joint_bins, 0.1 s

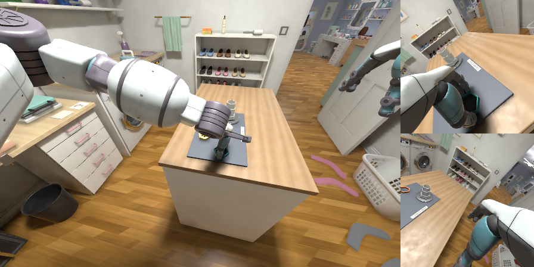R joints 95 65 -27 119 -109 102 -142, 647 -377 305, 0 0 -100, 100 0 0, 119, tips 21 -14 152, 30 130 154, 6 130 155. L joints 138 32 -116 125 52 -66 94, 642 -17 35, -1 0 -100, -98 20 1, 55, tips 22 -19 153, 34 -94 155, 9 -94 155. Torso joints 372. Camera 238 13 470, 74 12 -66, 16 -99 0

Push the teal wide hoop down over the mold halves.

128 128 128 128 128 128 128 255 128 128 128 128 128 128 128 128 128 132 127 131 124 136 127 125 86 128 128 128 128 128 128 128 128 128 128
